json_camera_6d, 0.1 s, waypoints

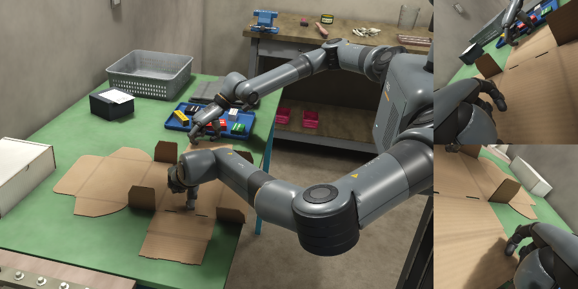R -45 -6 1419, -12 88 46, -90 10 -43, 29, tips 17 15 108, 27 78 109, 6 44 75, -13 40 67. L -84 141 1126, -10 80 60, 34 59 -73, 29, tips 17 -15 108, 27 -78 109, 6 -43 75, -13 -40 67. Base. Camera 1548, 5 -87 -49
{"right": {"position": [-0.045, -0.006, 1.419], "rotation": [0.426, 0.467, -0.775, -0.897, 0.102, -0.431], "gripper": 0.029, "thumb": [0.017, 0.015, 0.108], "index": [0.027, 0.078, 0.109], "middle": [0.006, 0.044, 0.075], "ring": [-0.013, 0.040, 0.067]}, "left": {"position": [-0.084, 0.141, 1.126], "rotation": [0.934, -0.134, 0.333, 0.345, 0.590, -0.730], "gripper": 0.029, "thumb": [0.017, -0.015, 0.108], "index": [0.027, -0.078, 0.109], "middle": [0.006, -0.043, 0.075], "ring": [-0.013, -0.040, 0.067]}, "base": [0.000, 0.000, 0.000]}

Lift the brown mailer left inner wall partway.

{"right": {"position": [-0.045, -0.001, 1.414], "rotation": [0.505, 0.443, -0.741, -0.855, 0.139, -0.499], "gripper": 0.031, "thumb": [0.017, 0.015, 0.108], "index": [0.027, 0.077, 0.109], "middle": [0.006, 0.044, 0.074], "ring": [-0.013, 0.040, 0.067]}, "left": {"position": [-0.084, 0.139, 1.126], "rotation": [0.934, -0.134, 0.332, 0.344, 0.590, -0.730], "gripper": 0.030, "thumb": [0.017, -0.015, 0.108], "index": [0.027, -0.077, 0.109], "middle": [0.006, -0.043, 0.075], "ring": [-0.013, -0.040, 0.067]}, "base": [0.000, 0.000, 0.001]}
